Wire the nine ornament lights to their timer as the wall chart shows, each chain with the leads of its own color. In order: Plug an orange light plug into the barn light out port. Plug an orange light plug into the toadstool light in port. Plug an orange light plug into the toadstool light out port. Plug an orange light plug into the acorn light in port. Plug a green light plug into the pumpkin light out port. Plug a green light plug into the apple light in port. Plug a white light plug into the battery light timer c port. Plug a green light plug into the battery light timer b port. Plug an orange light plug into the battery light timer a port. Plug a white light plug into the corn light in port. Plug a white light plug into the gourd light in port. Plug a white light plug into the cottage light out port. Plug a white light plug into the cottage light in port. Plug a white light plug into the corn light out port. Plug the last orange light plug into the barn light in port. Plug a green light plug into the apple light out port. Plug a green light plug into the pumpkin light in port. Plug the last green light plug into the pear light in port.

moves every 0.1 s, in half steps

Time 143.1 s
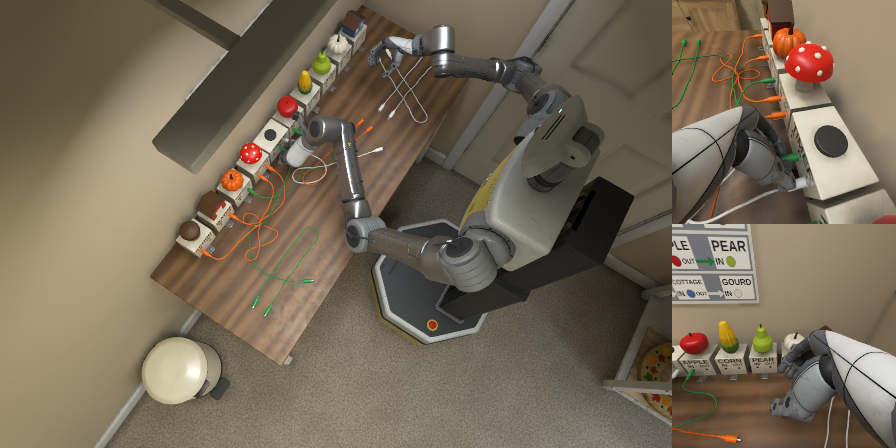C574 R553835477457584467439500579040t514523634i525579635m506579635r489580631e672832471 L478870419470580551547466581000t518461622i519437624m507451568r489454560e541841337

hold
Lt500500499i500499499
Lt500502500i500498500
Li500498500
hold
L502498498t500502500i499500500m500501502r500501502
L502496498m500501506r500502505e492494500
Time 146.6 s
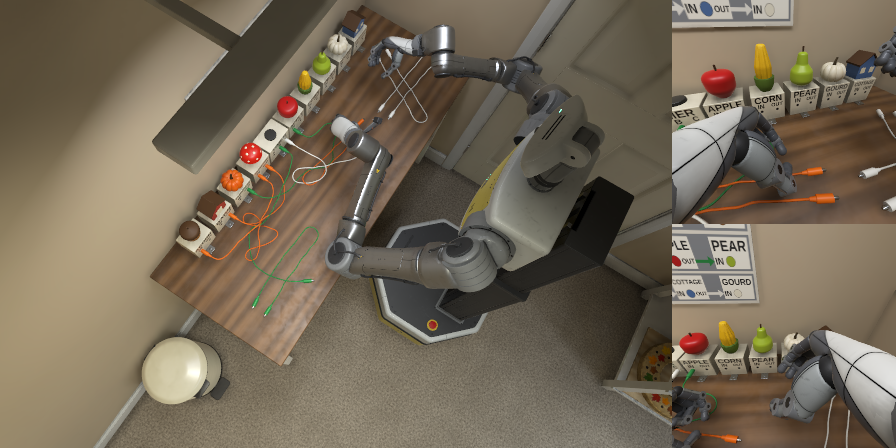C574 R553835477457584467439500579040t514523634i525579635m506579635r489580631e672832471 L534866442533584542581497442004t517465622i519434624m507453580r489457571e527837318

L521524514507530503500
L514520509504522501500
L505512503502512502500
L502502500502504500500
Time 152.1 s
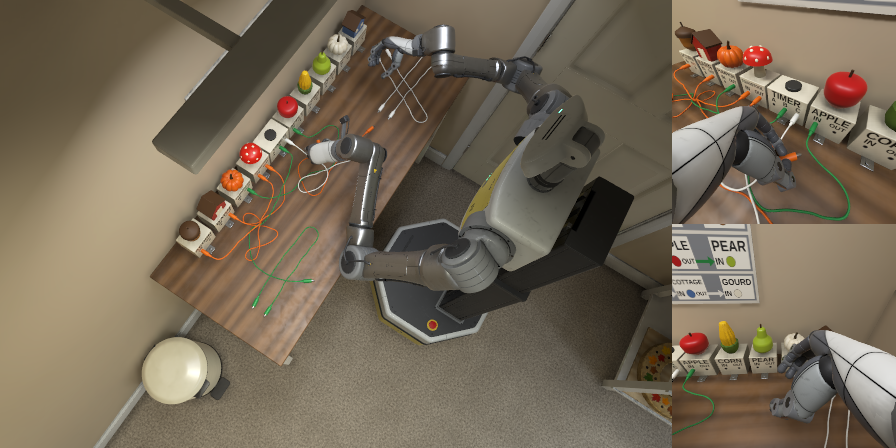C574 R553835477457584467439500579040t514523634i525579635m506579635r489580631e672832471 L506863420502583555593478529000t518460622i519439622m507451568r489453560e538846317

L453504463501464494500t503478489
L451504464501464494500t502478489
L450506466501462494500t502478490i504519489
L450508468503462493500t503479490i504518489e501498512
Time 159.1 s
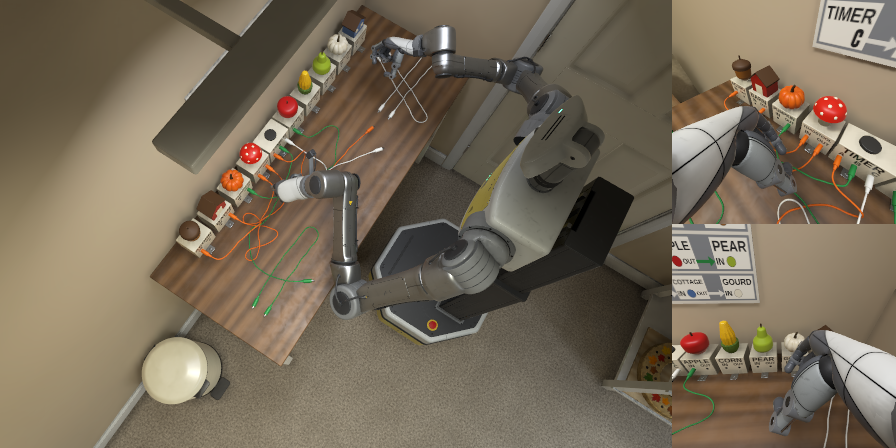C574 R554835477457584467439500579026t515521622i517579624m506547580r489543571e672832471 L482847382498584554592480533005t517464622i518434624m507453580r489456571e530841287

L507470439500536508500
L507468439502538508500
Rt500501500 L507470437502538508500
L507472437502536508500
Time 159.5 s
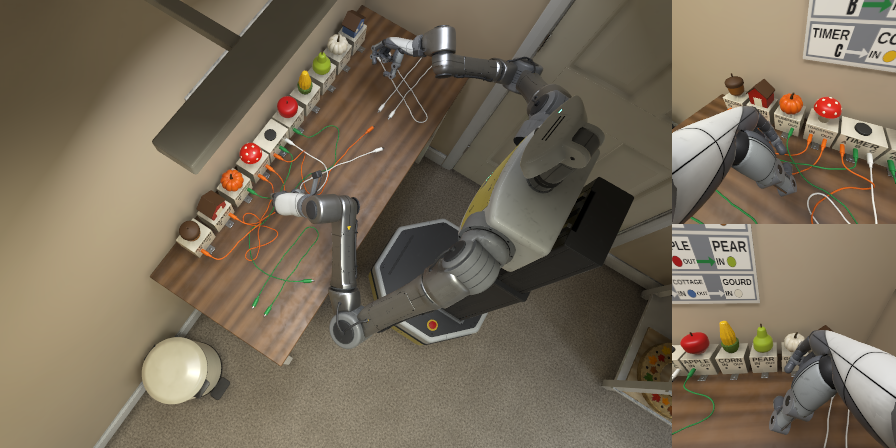C574 R554835477457584467439500579024t515522622i517578624m506547580r489543572e672832471 L484841369508584553599487507005t517464622i518434624m507453580r489456572e531835268

L505472438501536506500
L505472439501536506500
L505472439504536507500
L505474438504536507500e520438412
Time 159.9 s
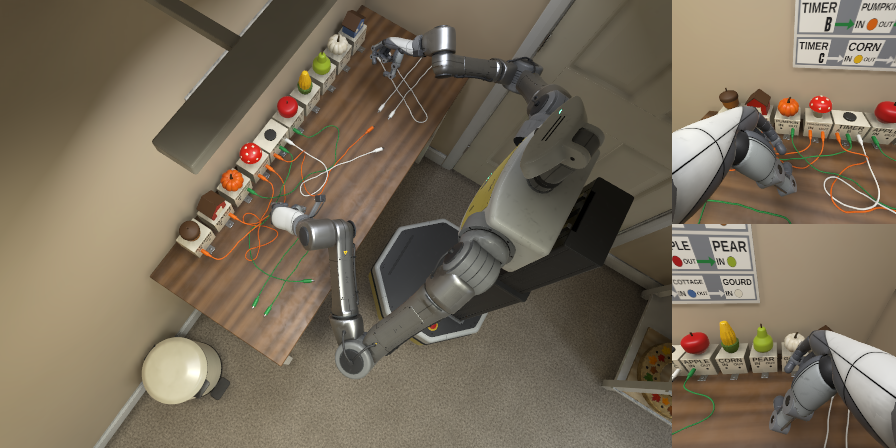C574 R554835477457584467439500579024t515523622i517578624m506547580r489543572e672832471 L486835356517585551598492481005t517464622i518434624m507453580r489456572e534825249

L505474438504536507500
L505474439505536505500
L504474442505536505500
L501478451505530505500
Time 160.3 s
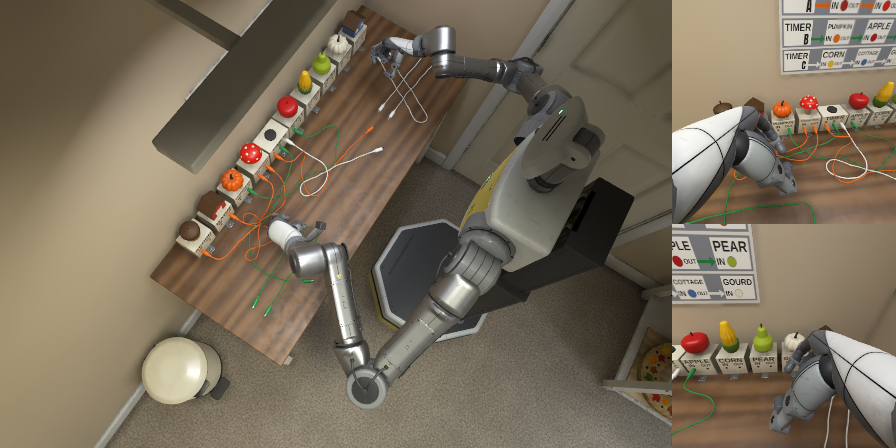C574 R554835477457584467439500579024t515523622i517578624m506547580r489543572e672832471 L487830344526584547590498456005t517464622i518434624m507453580r489456572e538811232

L502484463505522503500
L502490479502514502500
hold
hold
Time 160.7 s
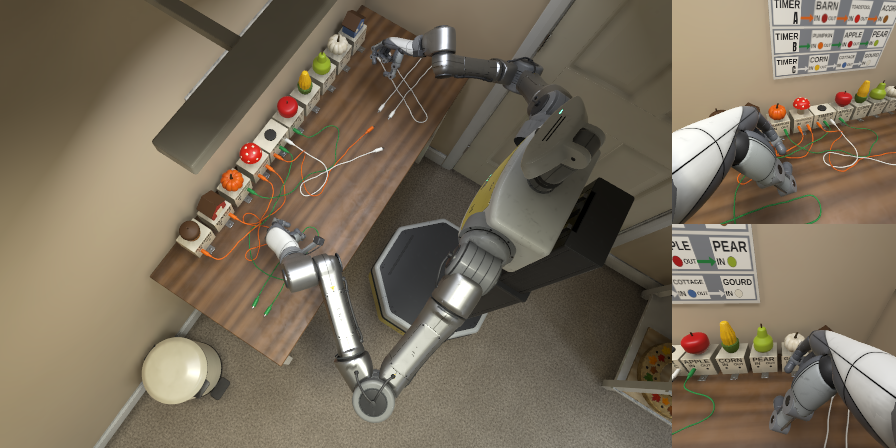C574 R554835477457584467439500579024t515523622i517578624m506547580r489543572e672832471 L487828339529584546584500446005t517464622i518434624m507453580r489456572e540804227

L502498500
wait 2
L504498499
R502500502
hold
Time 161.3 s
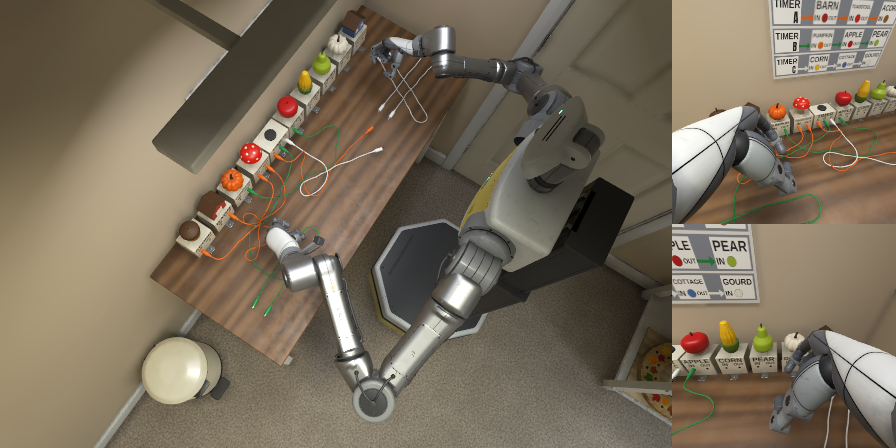C574 R554835477457584467439500579024t515523622i517578624m506547580r489543572e672832471 L487828339529584546584500446005t517464622i518434624m507453580r489456572e540804227

hold
hold
B501505500
B505516500
B510530500
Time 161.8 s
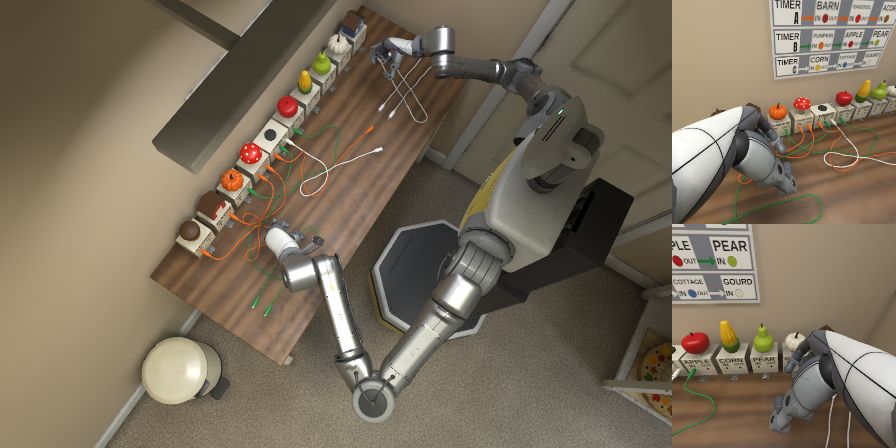C574 R553835476456583467439500579024t515523622i517578624m506547580r489543572e670832469 L486827338529584545584500446005t517464622i518434624m507453580r489456572e538804225

L494504493 B513543500
B516552500
B518557500
B518557500
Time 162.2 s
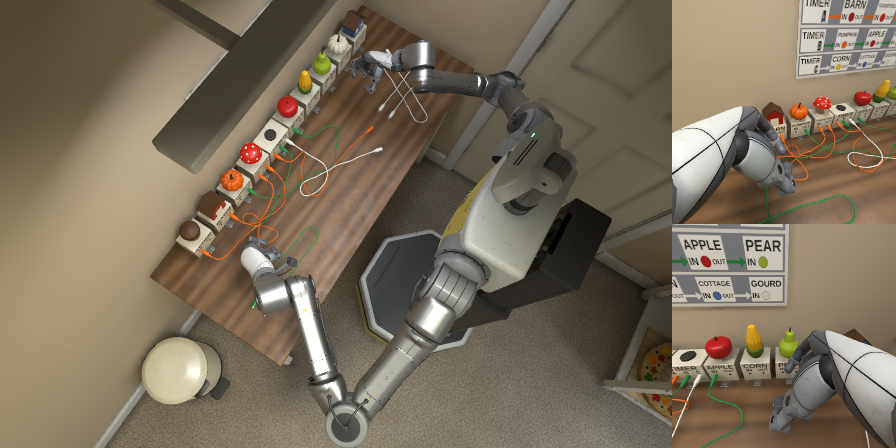C574 R538835463457584467439500579024t515523622i517578624m506547580r489543572e654832456 L471828325529584546584500446005t517464622i518434624m507453580r489456572e522804212

B516554500
B514545500
B510534500
B506520500
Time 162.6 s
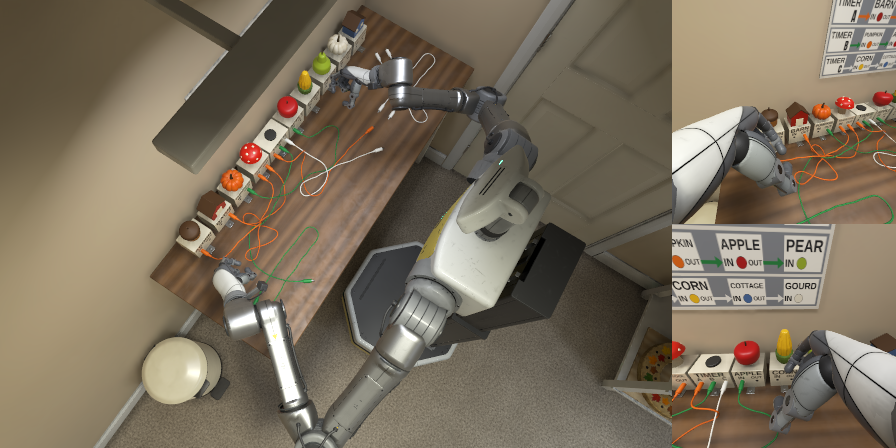C574 R519835448457584467439500579024t515523622i517578624m506547580r489543572e639832443 L453828310530584546584500446005t517464622i518434624m507453580r489456572e507804199

hold
R509498504
hold
hold
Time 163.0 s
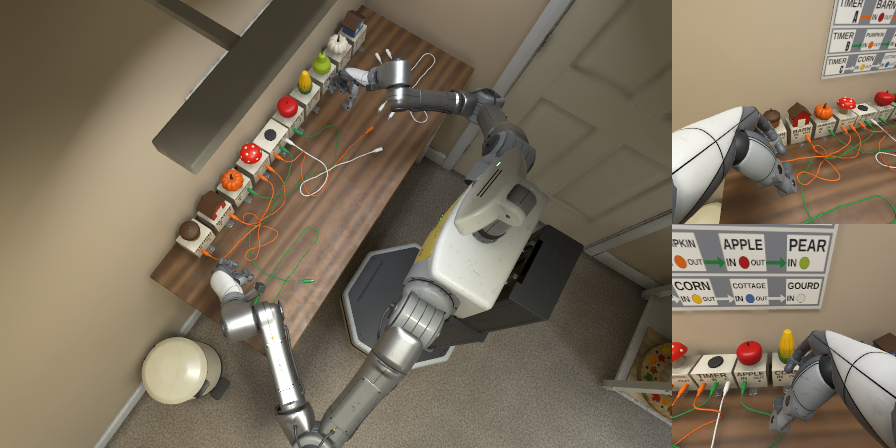C574 R519835448456584467439500580024t515523622i517578624m506547580r489543572e638832441 L453827310529584546584500446005t517464622i518434624m507453580r489456572e505804198

hold
hold
hold
hold
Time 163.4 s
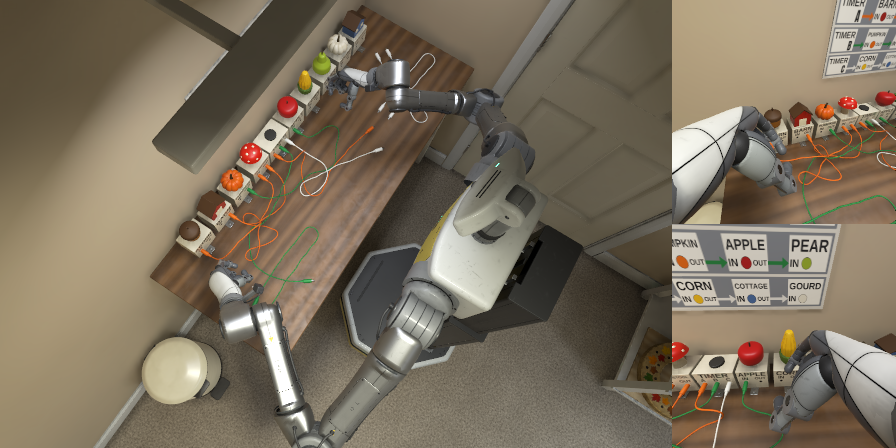C574 R518835447457584467439500579024t515523622i517578624m506547580r489543572e637832441 L452828309529584546584500446005t517464622i518434624m507453580r489456572e505804198

R509504496500492500500
R514508489500482500500
R515510486500472500500
R516512488500466500500
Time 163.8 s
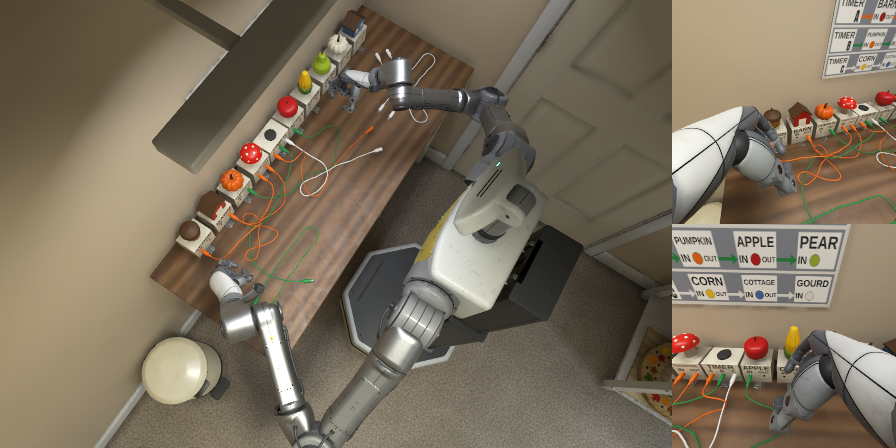C574 R520837445460584463433500574024t515523622i517578624m506547580r489543572e641829443 L452828309529584546584500446005t517464622i518434624m507453580r489456572e505804198

R516512490500462500500
R516512490498460502500
R516510488498460502500
R516510488500462500500
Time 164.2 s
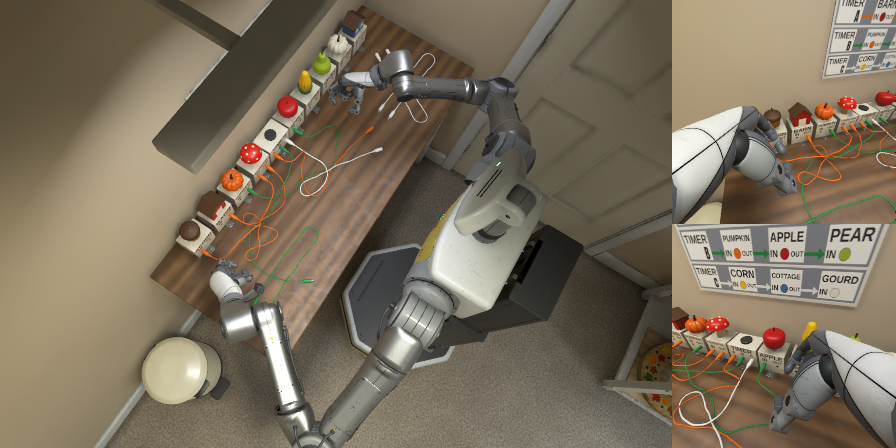C574 R524840443471584454415500553024t515523622i517578624m506547580r489543572e646822447 L452828309529584546584500446005t517464622i518434624m507453580r489456572e505804198

R515510486500462500500
R513512487498460500500
R513512487498460500500
R514510489500460500500
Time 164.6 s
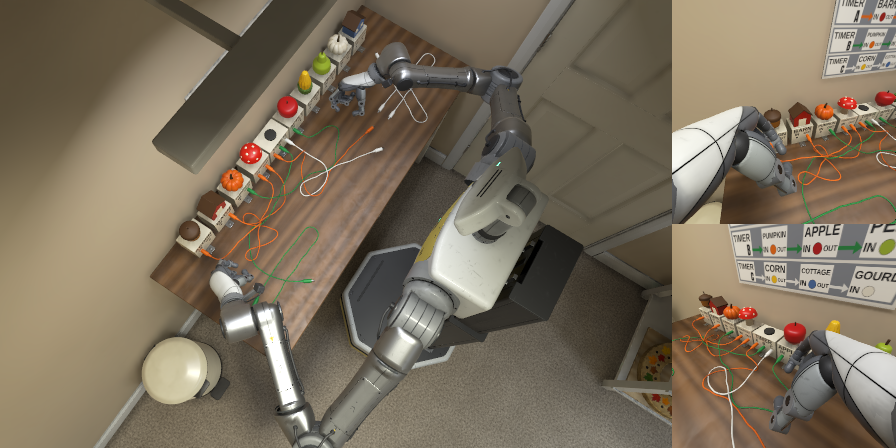C574 R527843439487584447403500524024t515523622i517578624m506547580r489543572e646815451 L452828309529584546584500446005t517464622i518434624m507453580r489456572e505804198

R516512488500460500500
R513510487500460500500
R513512485500462500500
R513512485500462500500
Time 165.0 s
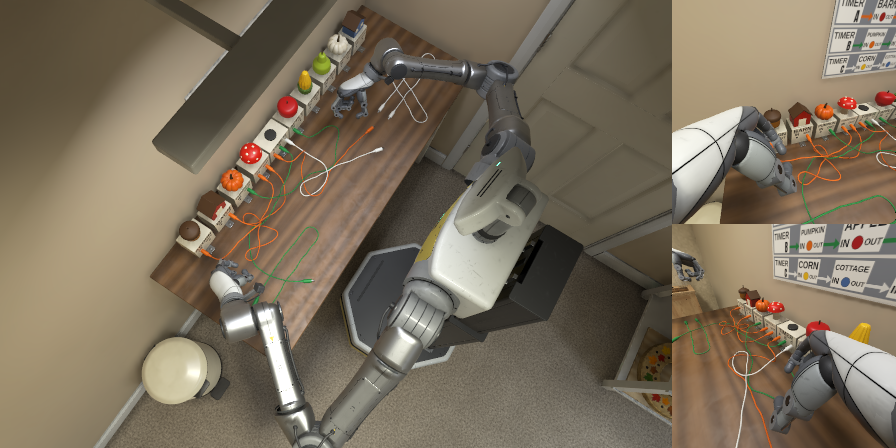C574 R531845437502584446400499495024t515523622i517578624m506547580r489543572e641813453 L452828309529584546584500446005t517464622i518434624m507453580r489456572e505804198

R513512487500460500500
R513512487500460500500
R513512487500460498500
R513512485500462498500
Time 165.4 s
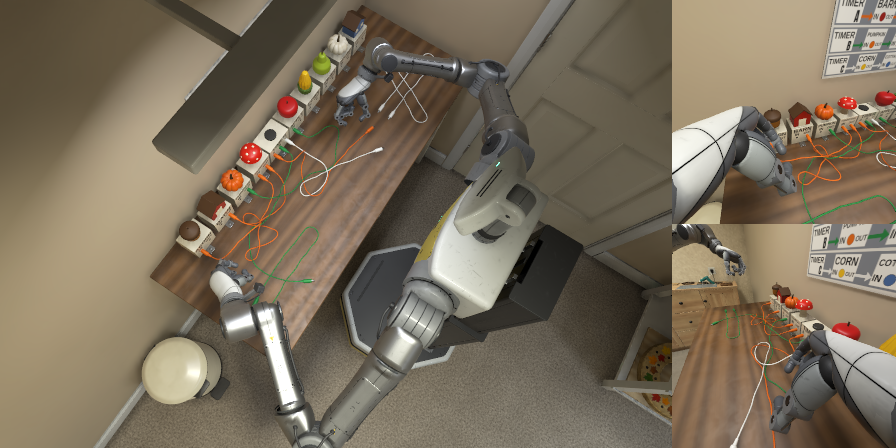C574 R534849434517584448406499467024t515523622i517578624m506547580r489543572e634813454 L452828309529584546584500446005t517464622i518434624m507453580r489456572e505804198

R513512485500462500500
R513512485500460500500
R515512484500460500500
R513512485500462500500
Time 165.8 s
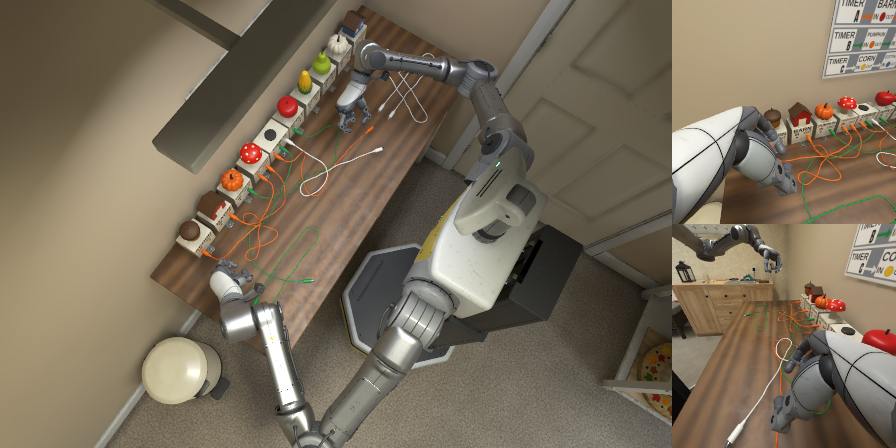C574 R537851431531584455419499442024t515523622i517578624m506547580r489543572e626814455 L452828309529584546584500446005t517464622i518434624m507453580r489456572e505804198

R513514485502462498500
R513514487502460500500
R513514485500460500500
R515514484500462500500
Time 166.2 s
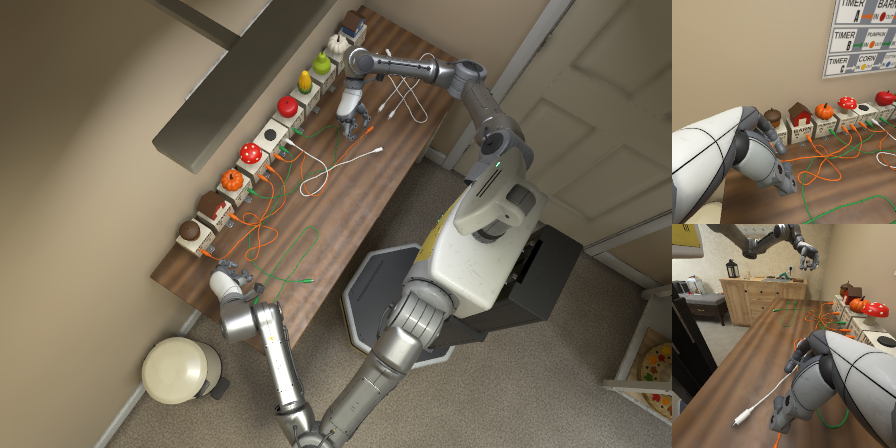C574 R540855429542584466438499421024t515523622i517578624m506547580r489543572e618815454 L452828309529584546584500446005t517464622i518434624m507453580r489456572e505804198

R515514484500462500500
R515514484502460500500e459494501
R513514485502460500500e459474509
R515516486500462500500e460462515
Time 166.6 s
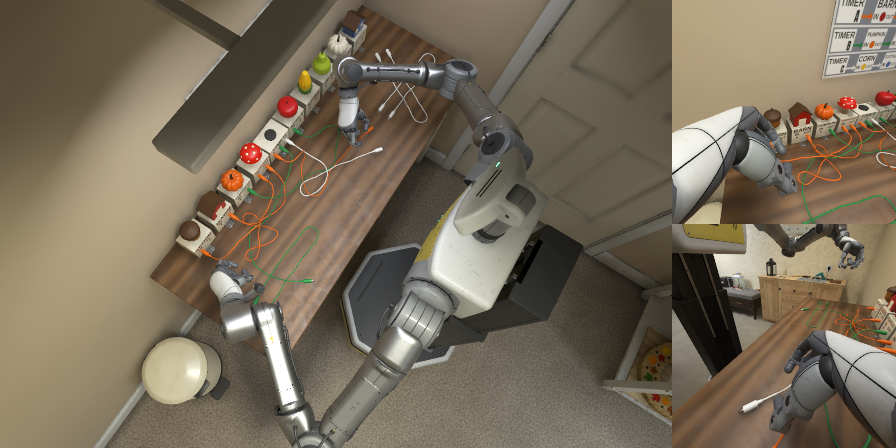C574 R543858426550584480463500407024t515523622i517578624m506547580r489543572e611813455 L452828309529584546584500446005t517464622i518434624m507453580r489456572e505804198

R515516486500462500500e460460515
R515516486500462500500e461472509
R516514488500462500500e460474505
R515516486500462500500e458470505
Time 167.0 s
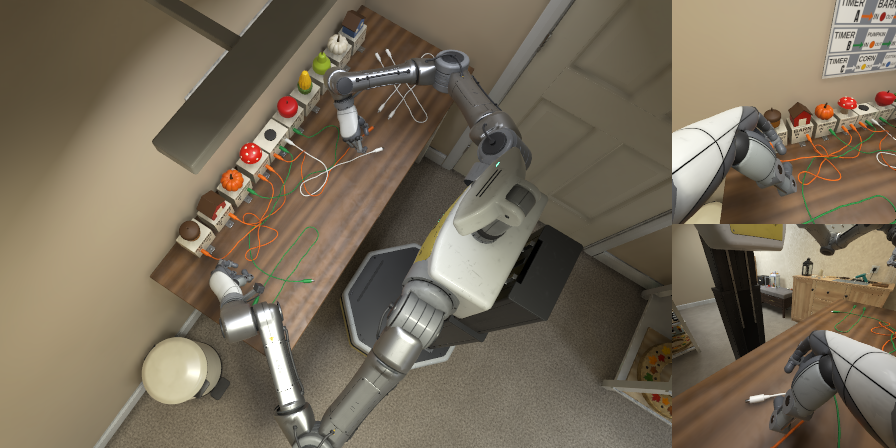C574 R546862424554584494490500400024t515523622i517578624m506547580r489543572e603806457 L452828309529584546584500446005t517464622i518434624m507453580r489456572e505804197

R514516489500460500500e457474501
R514518489500460500500e459478499
R514518489500462500500e457474499
R514520491500464500500e459472499
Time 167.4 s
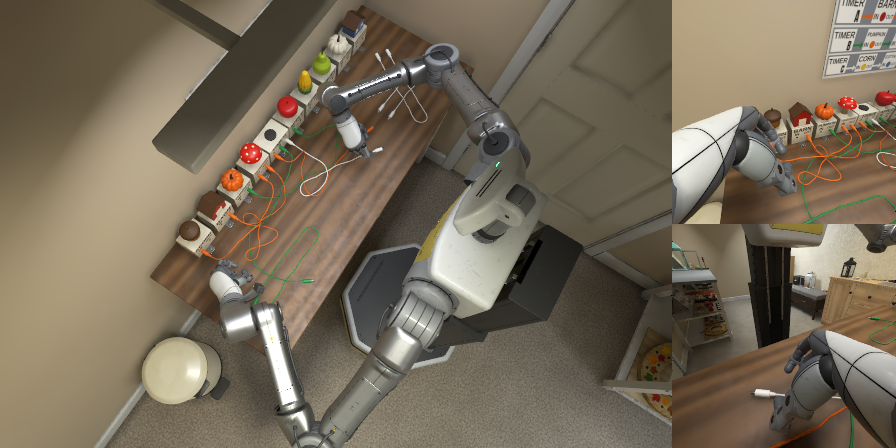C574 R549866423554584510519500402024t515523622i517578624m506547580r489543572e595801457 L452828309529584546584500446005t517464622i518434624m507453580r489456572e505804197

R513518493500470500500e468486495
R511518495500478502500
R508512498500488502500
R504504501
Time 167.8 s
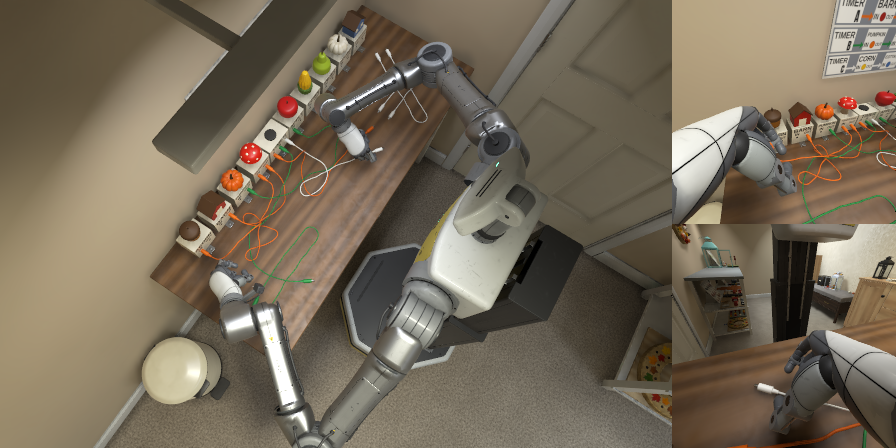C574 R551870422551584519535500406024t515523622i517578624m506547580r489543572e591799456 L452828309529584546584500446005t517464622i518434624m507453580r489456572e505804197

hold
hold
R520514508t500501500i500498499
R538530514500502500500t501505500i501494499
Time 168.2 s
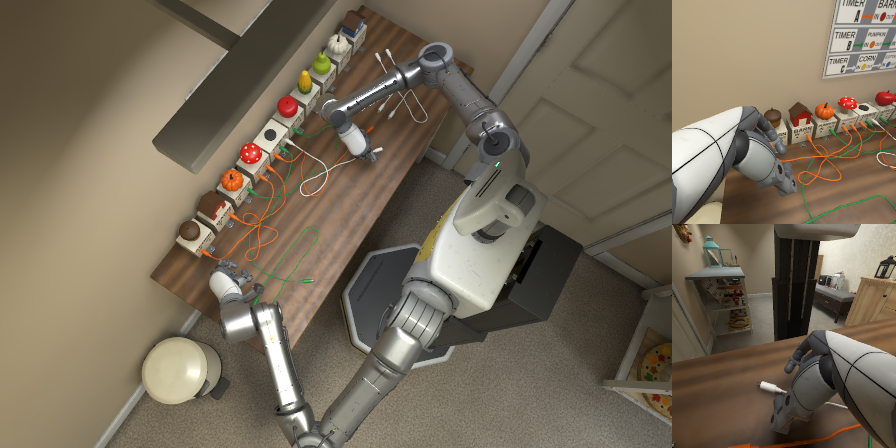C574 R552871423551584519535500406023t515523622i517578624m506547580r489543572e592800456 L452828309529584546584500446005t517464622i518434624m507453580r489456572e505804197

R540536514i501495500
R526530509t501504500i501496500
R513520503t501504500i500496500m500500501
R504510501t501504500i500495500
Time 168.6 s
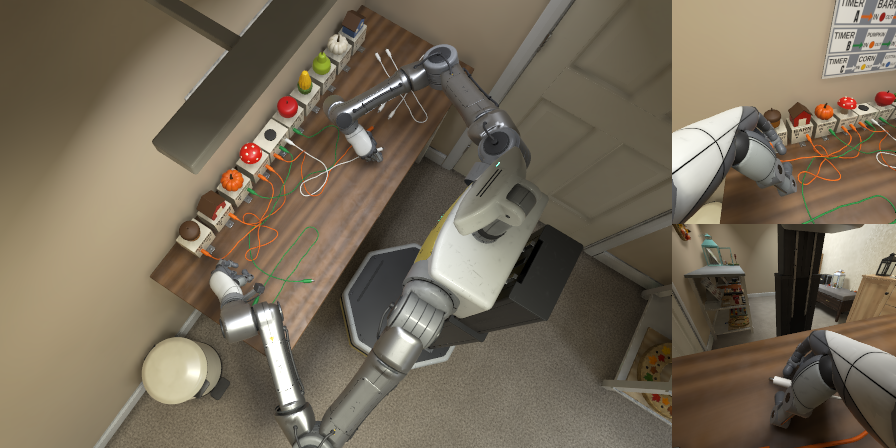C574 R557878425551584518534500406014t516529622i518571623m506547580r489543572e597803457 L452828309529584546584500446005t517464622i518434624m507453580r489456572e505804197

R502506500
R502506498500500500500t500504501i500496501
Ri500496501
Rt500503501i500496501
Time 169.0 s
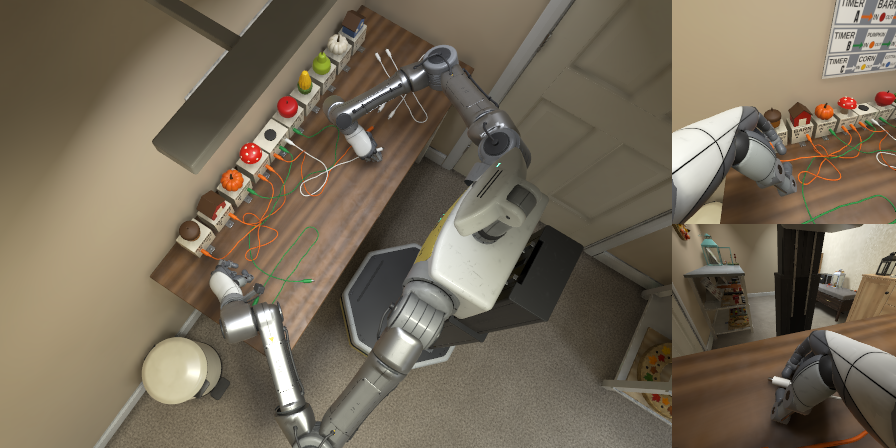C574 R557878425551584519534500406008t517532622i519567624m506547580r489543572e596803457 L452828309529584546584500446005t517464622i518434624m507453580r489456572e505804198

Rt500504500i500495500
Ri500495500
R504504501t500504500i500495500
Ri500496501
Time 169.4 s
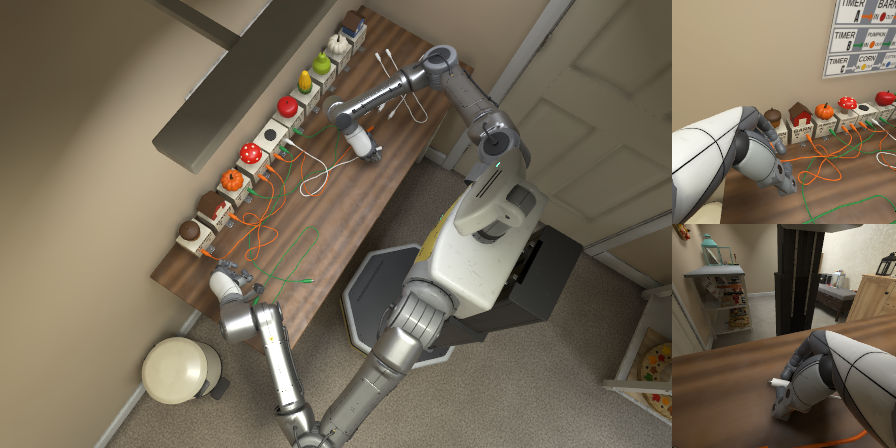C574 R557878425551584519534500406002t517536621i519562623m507547580r489543572e596803457 L452828309529584546584500446005t517464622i518434624m507453580r489456572e505804198

Rt500499501i500501501
Rt500507498i501493496m500500498r500500498
Rt501516494i503485491m500500496r500500497
R504502501t502522491i504479487r500500497
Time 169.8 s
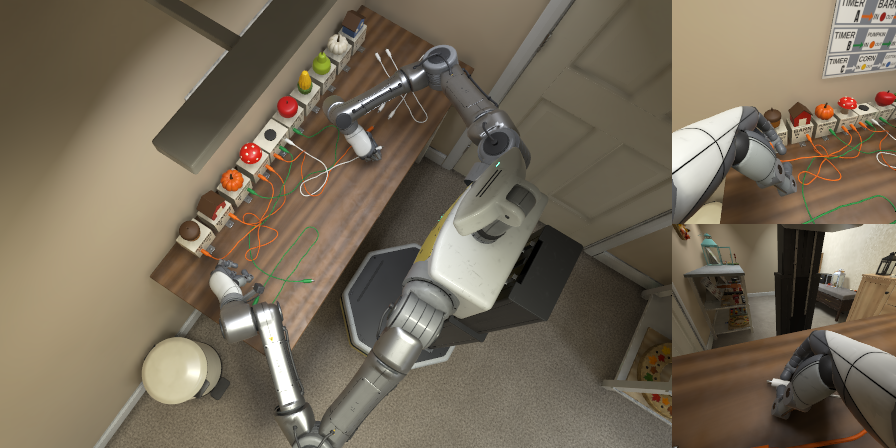C574 R557878425551584519534500406000t518537621i519559622m507547577r489543569e597803457 L452828309529584546584500446005t517464622i518434624m507453580r489456572e505804198

R504490499t502521492m500500497r500500497
R504478499500502500500t502522492i504481489m500500497r500500497
R502472502500508500500t502520492i503484490m500500497r500500497
R500474502500516500500t501514495i502488494m500500497r500500497
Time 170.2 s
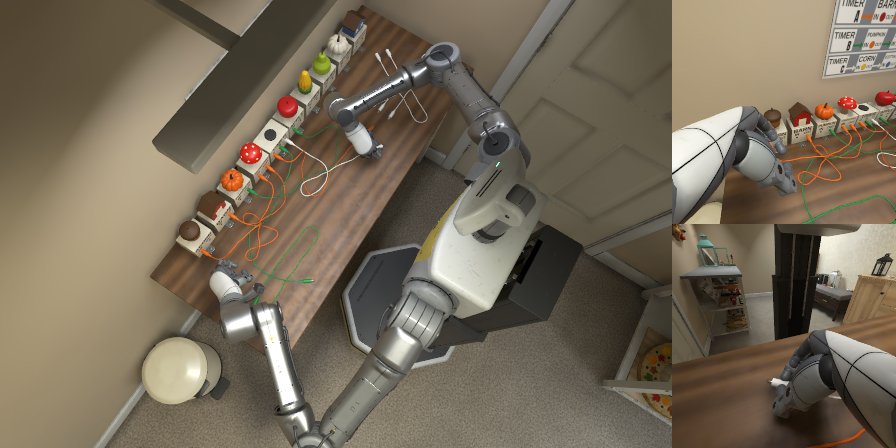C574 R557874425552584517531500405000t518538622i519559622m507547574r489544566e598801458 L452828309529584546584500446005t517464622i518434624m507453580r489456572e505804198

R497478505500528500500t500509497i501493497m500500497r500501497
R495480507498536500500t501509497m500500497r500501497
R494480511498540500500t501510496i501491495m500500497r500501497
R492482510500540500500t501513495i502489494m500501497r500501498
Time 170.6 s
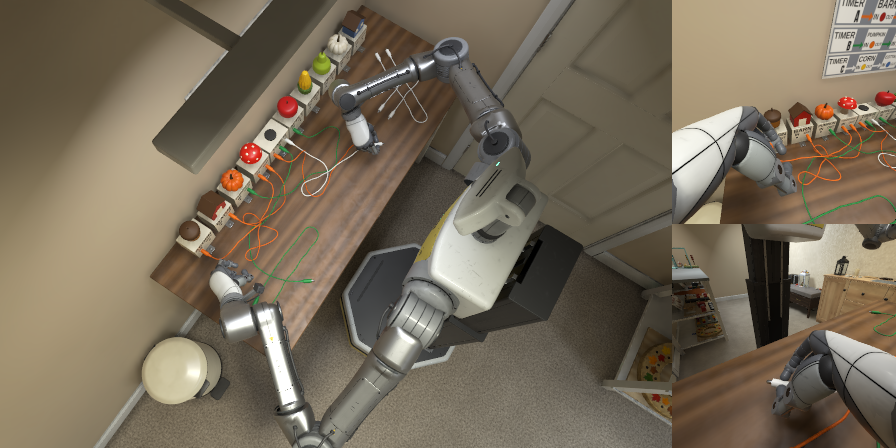C574 R556870426554584503505500400000t518538622i519559623m507547570r489545562e603798460 L452828309529584546584500446005t517464622i518434624m507453580r489456572e505804197

R490484512500540500500t501510496i502491495r500501498e525480511
R488484511500540502500t501509496i502492496m500501498r500501499e523484509
R487484513500540502500t501510496i502491496m500501499r500501499
R488488513500540502500t501513495i502489494
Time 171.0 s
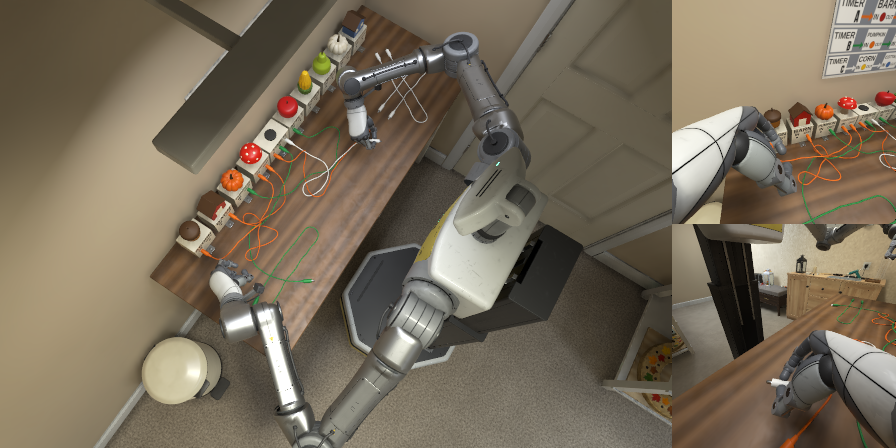C574 R553867428552584488477500403000t518538622i520559623m507549567r489546560e609795462 L452828309529584546584500446005t517464622i518434624m507453580r489456572e505804197

R489490515498540500500t502515494i502487492
R487492515498540500500t502517493i502484491
R487492513500540502500t502516493i501486492
R487492513500540502500t502513495i500490495
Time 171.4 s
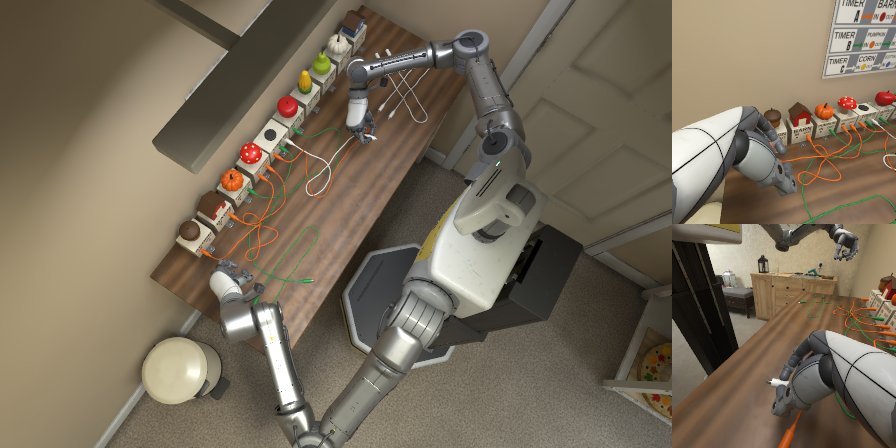C574 R549865430546584473450500414000t518538622i520559622m507549567r489546560e616793463 L452828309529584546584500446005t517464622i518434624m507453580r489456572e505804197

R487492513500540502500t502515494i502488494
R487494513500540502500t502518493i502486492
R487496513500540502500t503520491i501483490e529486504
R488496513500540500500t503522489i499482488
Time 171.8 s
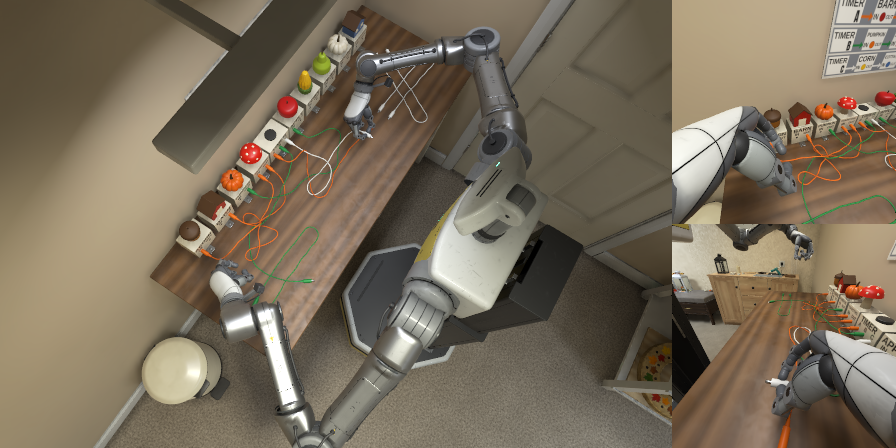C574 R545864433537585461427500432000t518538622i521559623m507549567r489546560e623791464 L452828309529584546584500446005t517464622i518434624m507453580r489456572e505804197

R488496511500540500500t503522489
R486496511500540502500t504523490i504480489
R487496513500540502500t503523490
R488496511500540502500
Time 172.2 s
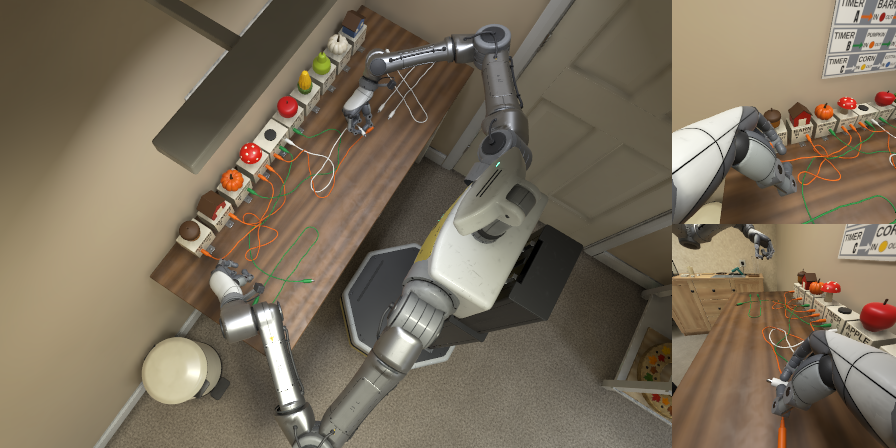C574 R541863435524585452410500455000t518538622i519559623m507549567r489546560e630788464 L452828309529584546584500446005t517464622i518434624m507453580r489456572e505805197

R488498511500540502500t503523489i504480488
R486498511502540502500
R488498511502540502500
R488500509500540502500e516478500
